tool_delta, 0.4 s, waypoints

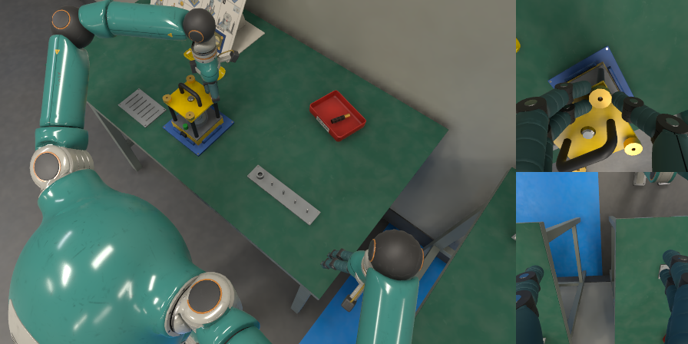R 184 764 138, 0 100 1, -76 -1 65, 126, tips 0 -75 146, 12 74 147, -12 74 147. L -144 816 664, 0 100 0, 29 0 -96, 21, tips 0 19 145, 12 -20 146, -12 -19 146. Base. Camera 968, -2 89 46, 100 2 0

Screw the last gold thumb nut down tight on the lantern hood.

R500500500i500500500 L502499500500499397502t500502500i500500500m500499500 B500500500
